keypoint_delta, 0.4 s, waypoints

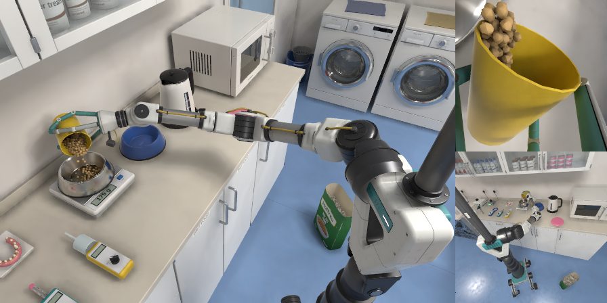R -566 669 810, -95 0 -31, 0 -100 0, 47, tips 0 -69 201, 11 6 199, 0 7 198. Base. Camera 1798, 1 68 73, 100 -1 0

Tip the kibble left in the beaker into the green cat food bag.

R495502503503491495498522503t500518502i498493498m507484495 B500500500
